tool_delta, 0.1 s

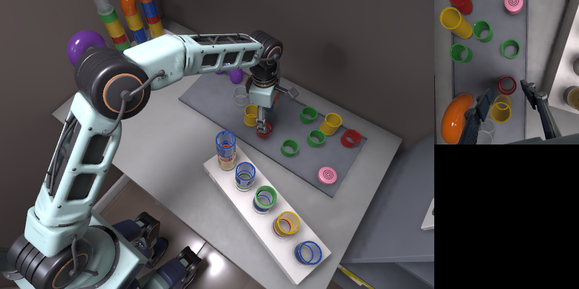R 125 715 432, 14 99 -6, -37 -1 -93, 70. Base. Camera 827, -4 90 43, 100 5 0

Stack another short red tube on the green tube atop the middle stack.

R498500515500500500500
